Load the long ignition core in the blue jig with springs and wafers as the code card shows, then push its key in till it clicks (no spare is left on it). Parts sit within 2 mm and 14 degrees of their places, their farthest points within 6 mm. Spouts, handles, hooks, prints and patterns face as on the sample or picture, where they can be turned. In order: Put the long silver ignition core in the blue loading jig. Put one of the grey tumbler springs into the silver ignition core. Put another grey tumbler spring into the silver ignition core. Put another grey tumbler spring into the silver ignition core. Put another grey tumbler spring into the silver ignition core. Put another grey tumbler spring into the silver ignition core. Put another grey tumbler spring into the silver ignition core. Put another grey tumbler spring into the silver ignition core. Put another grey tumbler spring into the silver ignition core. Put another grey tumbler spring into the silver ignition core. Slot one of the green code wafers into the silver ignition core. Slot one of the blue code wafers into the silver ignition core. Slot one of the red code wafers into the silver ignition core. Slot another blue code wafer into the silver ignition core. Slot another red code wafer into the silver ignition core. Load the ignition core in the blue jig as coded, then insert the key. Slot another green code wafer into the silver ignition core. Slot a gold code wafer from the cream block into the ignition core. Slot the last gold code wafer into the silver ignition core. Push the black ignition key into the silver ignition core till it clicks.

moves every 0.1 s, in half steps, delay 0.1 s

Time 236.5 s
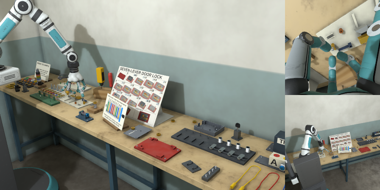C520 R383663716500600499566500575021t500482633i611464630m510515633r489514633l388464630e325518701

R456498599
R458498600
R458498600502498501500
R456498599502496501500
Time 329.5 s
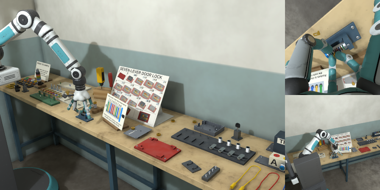C520 R404675656500600500569500572011t500487632i605466635m508511632r492511632l395466635e339534670

R498502499
hold
hold
hold
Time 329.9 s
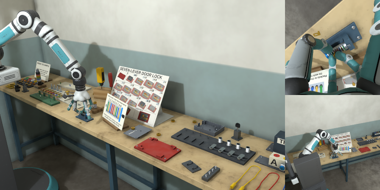C520 R404675655500600500569500572011t500487632i605466635m508511632r492511632l395466635e340535670

hold
R496498499i501500500l499500500
R494496498t500498501i504499498m501501501r499502501l497499498
R496488499t500496501i506498495m502503501r498503501l495498496
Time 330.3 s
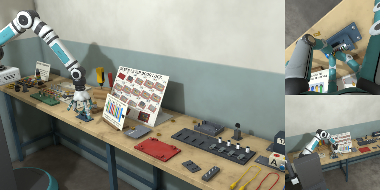C520 R404675655500600500569500572011t500487632i606465634m508511632r492511632l394466635e340535670

R503478499t500495501i506498495r498504501l494498495
R511472500
R516474498
R516480498m501501500
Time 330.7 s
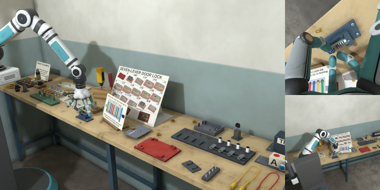C520 R405671655500600500569500572019t500482633i613463629m510514633r490515633l388463629e338533670

R512486498
R506492500
hold
hold
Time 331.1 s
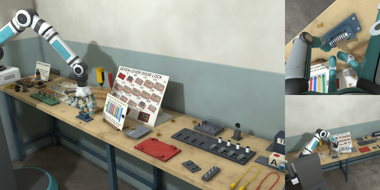C520 R408669655500600500569500572020t500482633i613463629m511515633r490515633l387463629e338533670

hold
R495486496500502500500t500497500m502503500r498502500
R494476493500508500500t500496500r497503500
R492474493501520498500
R492480493501530498500
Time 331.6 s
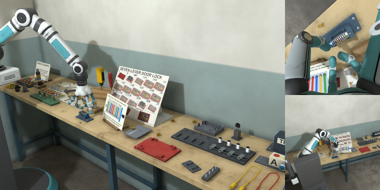C520 R407666654500600500571500570025t500479633i613463629m512517633r488516633l387463629e337531670

R491486490500536500500
R491488490499536502500
R491490490500536500500
R491494490500538500500
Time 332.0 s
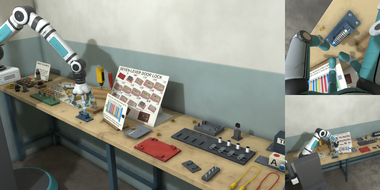C520 R406663652500600500586500551028t500478633i613463629m513518633r487518633l387463629e335529669

R489496489500538500500
R490496492500536500500
R492498493500536500500
R493500491500536500500
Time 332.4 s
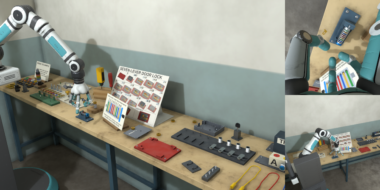C520 R404662650500600500597500525028t500478633i613463629m513518633r487518633l387463629e334528668

R493504491500536500500
R492506493500536500500
R491506494500536500500
R493508495500536500500
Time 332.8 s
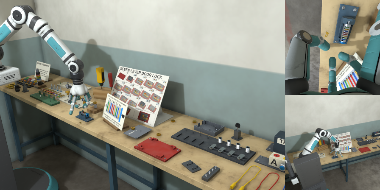C520 R403663648500600500600500498028t500478633i613463629m513518633r487518633l387463629e334528667

R495508496500536500500
R495508496500538500500
R495508496500538500500
R494510498500536500500
